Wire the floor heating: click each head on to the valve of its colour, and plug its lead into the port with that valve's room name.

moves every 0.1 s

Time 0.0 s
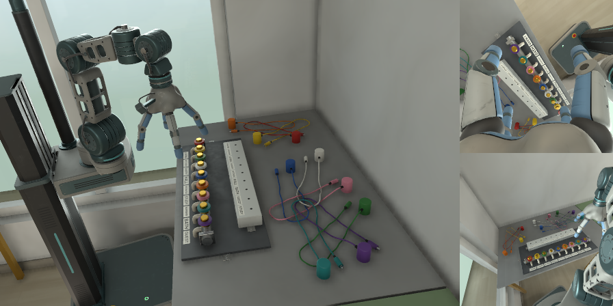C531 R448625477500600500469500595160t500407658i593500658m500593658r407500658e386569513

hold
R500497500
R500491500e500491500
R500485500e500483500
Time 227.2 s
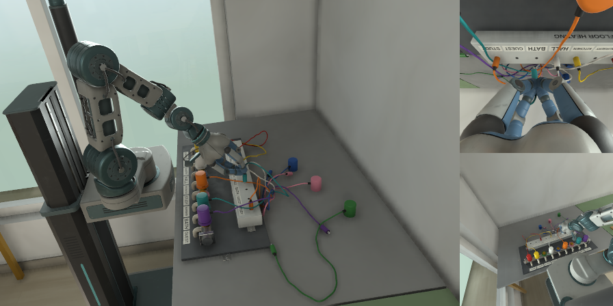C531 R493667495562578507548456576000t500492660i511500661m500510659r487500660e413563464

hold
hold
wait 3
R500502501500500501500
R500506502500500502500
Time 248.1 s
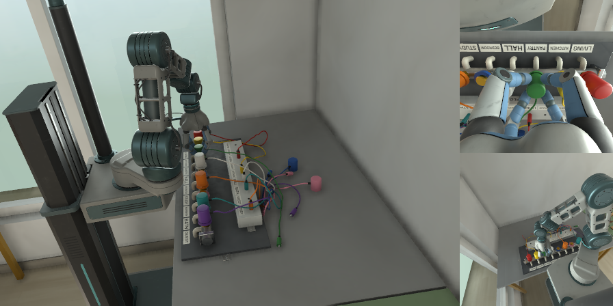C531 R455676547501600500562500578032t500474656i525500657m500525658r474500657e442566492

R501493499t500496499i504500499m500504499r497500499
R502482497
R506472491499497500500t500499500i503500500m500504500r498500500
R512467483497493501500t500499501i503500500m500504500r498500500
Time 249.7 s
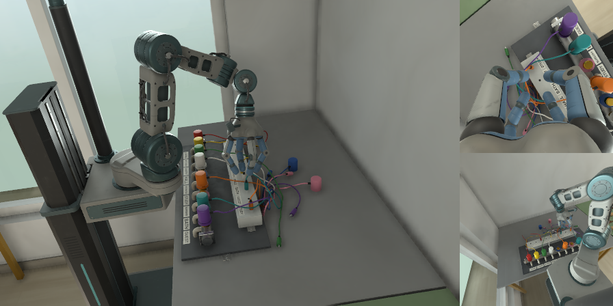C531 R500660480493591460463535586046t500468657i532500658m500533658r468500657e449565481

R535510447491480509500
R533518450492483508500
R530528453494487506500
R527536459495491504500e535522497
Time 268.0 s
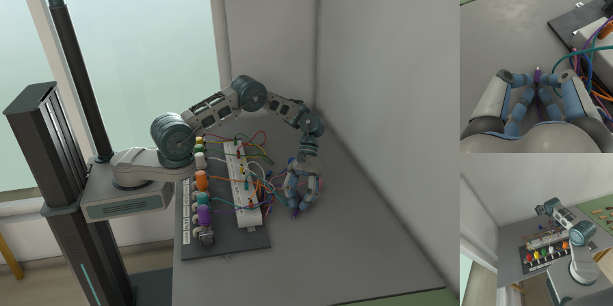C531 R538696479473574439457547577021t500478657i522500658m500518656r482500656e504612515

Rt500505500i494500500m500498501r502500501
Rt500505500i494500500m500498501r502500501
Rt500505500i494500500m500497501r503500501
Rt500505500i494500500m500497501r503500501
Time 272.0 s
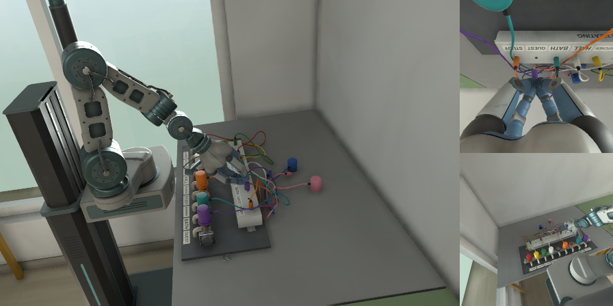C531 R494667482561579506548456576001t500491660i510500661m500511660r488500660e408563461

hold
hold
hold
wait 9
R500503501500500501500
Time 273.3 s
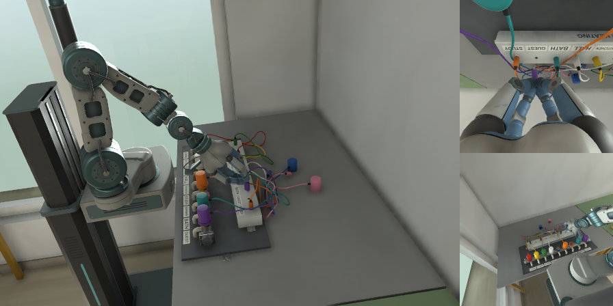C531 R494667482561579506548457576001t500491660i510500661m500511660r488500660e408563461

R500506502500500502500
R500510503500500504500e508502506
R499512503500500505500e509503507
R500511502499500504500e510503506
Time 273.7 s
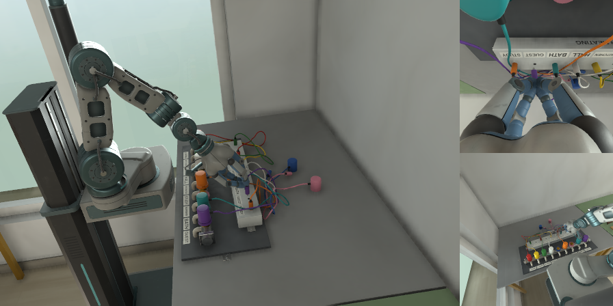C531 R494672483557582506551460576001t500491660i510500661m500511660r488500660e412564464

R502509502500500503500e509503505
R504507501500500502500e507503504
R505504501e506503503
R505504501
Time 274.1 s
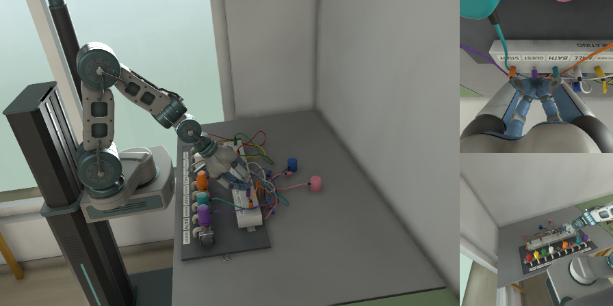C531 R495674484555584506551461576001t500491660i510500661m500511660r488500660e415565465

R506503500
R504503500
R503502500500500501500
R502500500500500505500
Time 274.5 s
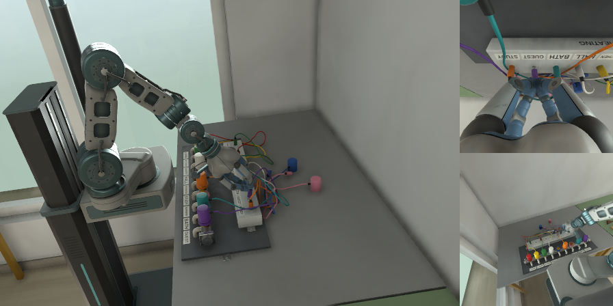C531 R497675484554584506552462576001t500491660i510500661m500511660r488500660e417565466

R501499499499500511500
R500498499499500516500
R500498499498500518500
R501498499498500519500
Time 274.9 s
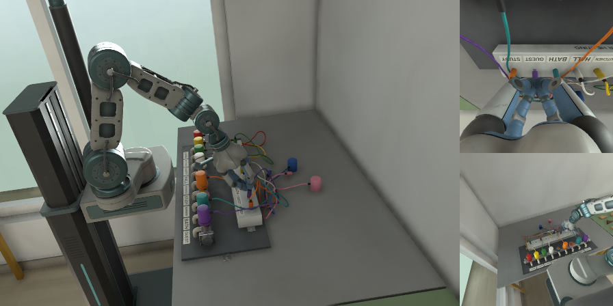C531 R496674483534594503559476577001t500491660i510500661m500511660r488500660e422566465

R501498498499500518500
R501499499499500517500
R500499499499500514500
R500500500499500509500
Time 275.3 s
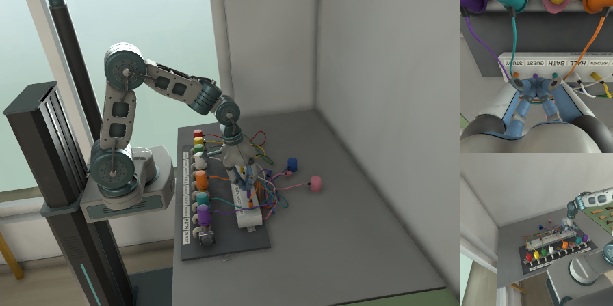C531 R496674483512599502562491578001t500491660i510500661m500511660r488500660e431567465

R500501499
hold
hold
hold
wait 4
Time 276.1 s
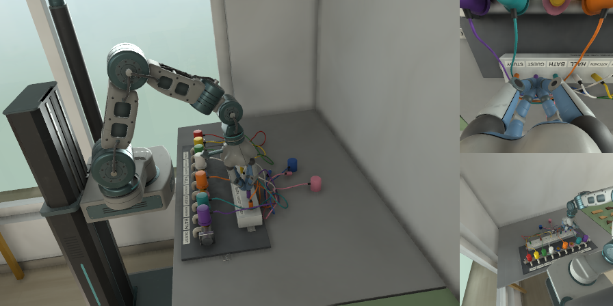C531 R496674483510599501563493578001t500491660i510500661m500511660r488500660e433567465

R501504501
R501507501
R501511500
R500513499
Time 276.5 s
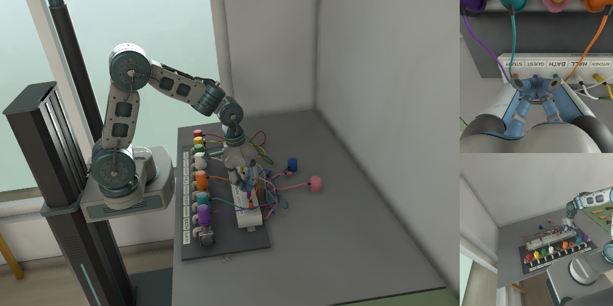C531 R497676483511599501563492578001t500491660i510500661m500510659r489500660e434568466

R499514500
R499514500
hold
hold
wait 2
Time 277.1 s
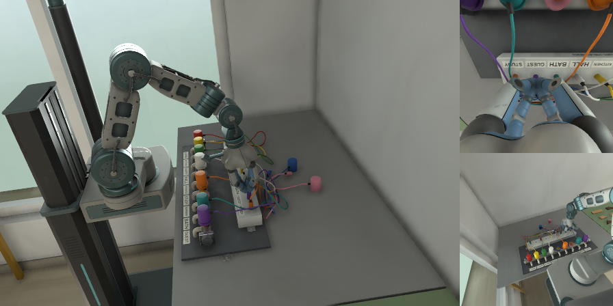C531 R497676483512599501563491578000t500491660i510500661m500510659r489500659e434568466

hold
hold
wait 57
R499510500
R499508500t500505496i492500494m500495496r507500496
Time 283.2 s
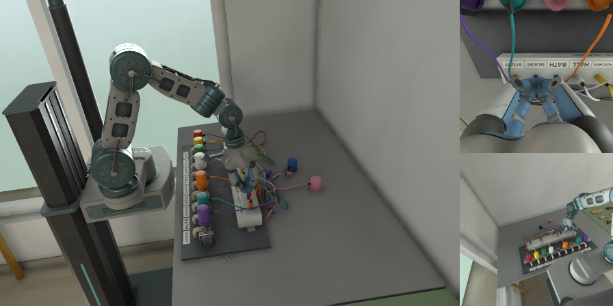C531 R497676483512599501563491578000t500491660i510500661m500510659r489500659e434568466

R499505500t500487499i509500497m500511499r490500499
R499500500t500476498i524500498m500524499r477500499
R500493500500501501500i525500498m500526499r475500499
R504484501500503500500t500484499m500521499r478500499
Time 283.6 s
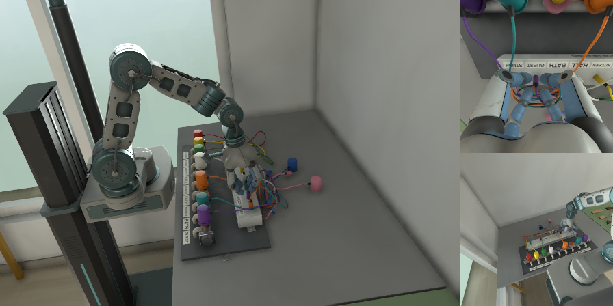C531 R496675483511599501563493577038t500471658i528500659m500528658r472500658e434568466

R509473503501510500500m500509500r490500499
R515467505502519501500r497500500
R521470507503529502500
R525478508504538502500m500499500
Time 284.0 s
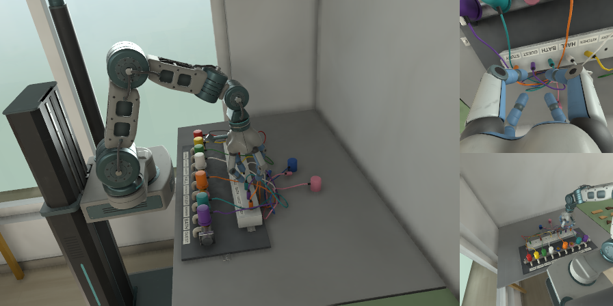C531 R502663485510600501581492558054t500464658i537500658m500537658r463500657e434566465

R526488509504543501500
R525496509503544501500
R524500508503544502500
R524501508504545501500
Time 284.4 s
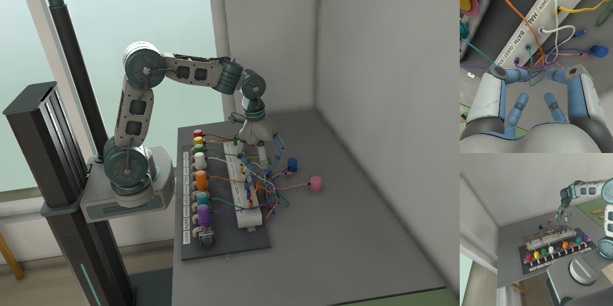C531 R512659489507600500600493498054t500464658i537500658m500537658r463500658e444568468

R523501508503545501500e521511506
R523500508503545501500
R524500508503545501500
R524500508502545501500
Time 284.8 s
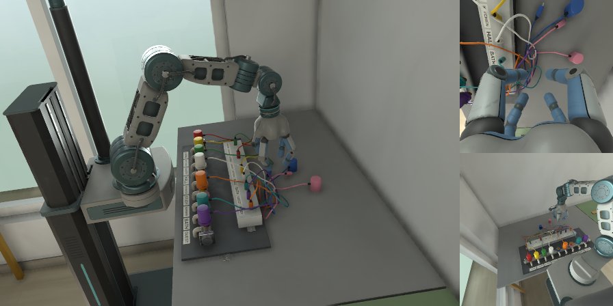C531 R522659492506600501577496437054t500464658i537500658m500537658r463500658e453572471

R523501508502545501500
R523501508502545501500
R524500508502545501500e524512507
R524501508501545501500e523512508
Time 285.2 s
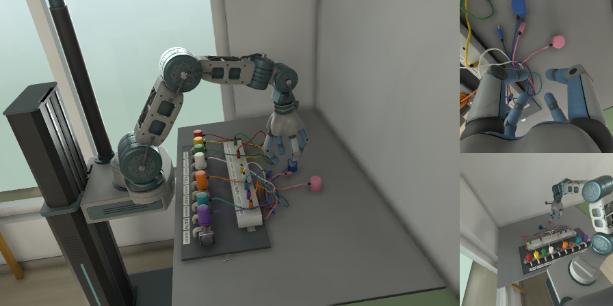C531 R532660496503600500522500402054t500464658i537500658m500537658r463500658e463576475

R524504508501545501500e525511509
R528508510501545501500e527514510
R533516511501545501500e534520512
R535525512501543501500
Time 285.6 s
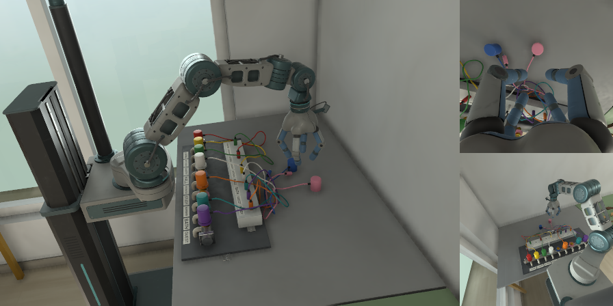C531 R544663500501600500457501410054t500464658i537500658m500537658r463500658e476583480

R533532512500537500500
R528534510500528500500
R517527506500517500500
R509518502500508499500
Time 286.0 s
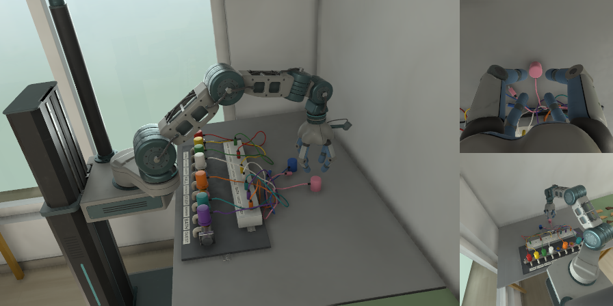C531 R555676505499600500424499435054t500464658i537500658m500537658r463500658e489592485

R503508501500503499500
R500502500
hold
hold
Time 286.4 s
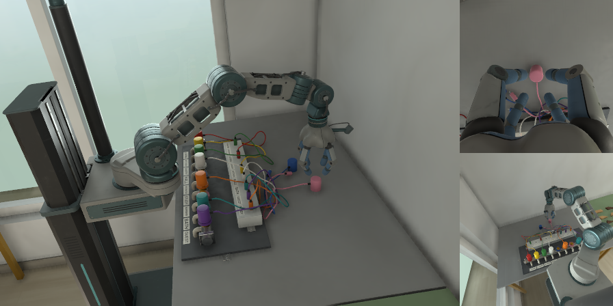C531 R556678505500600500422500437054t500464658i537500658m500537658r463500658e489593486

R500504500
R500510500
R500517500
R500521500
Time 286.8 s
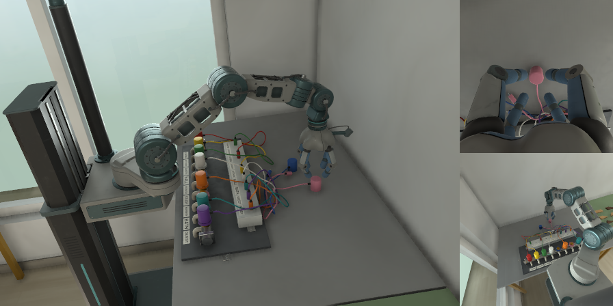C531 R556682505500600500422500437054t500464658i537500658m500537658r463500658e490594486

R500524500e503511500
R500523500e501512499
R500517499
R500511500
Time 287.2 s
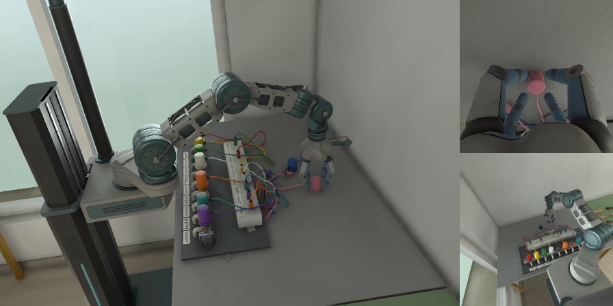C531 R556691505500600500422500437054t500464658i537500658m500537658r463500658e492599486

hold
hold
R500500500
hold
Rt500506500i495500500m500495500r505500500
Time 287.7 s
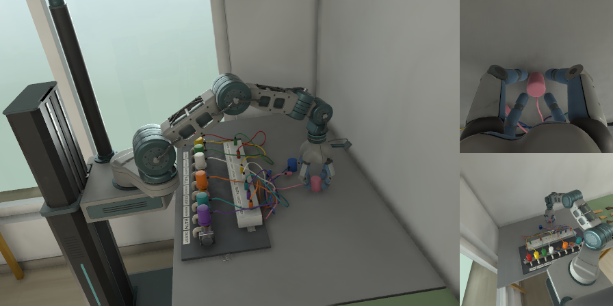C531 R556692505500600500422500437054t500464658i537500658m500537658r463500658e492600486

hold
Rt500506500i495500500m500495500r505500500
Rt500506500i495500500m500495500r505500500
Rt500506500i495500500m500495500r505500500
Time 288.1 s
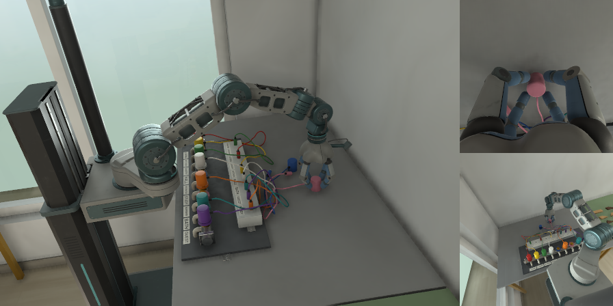C531 R556692505500600500422500437041t500471658i531500658m500531658r469500658e492599486

Rt500506500i495500500m500495500r505500500
Rt500506500i495500500m500495500r505500500
Rt500506500i495500500m500495500r505500500
Rt500501499i495500500m500499500r505500500
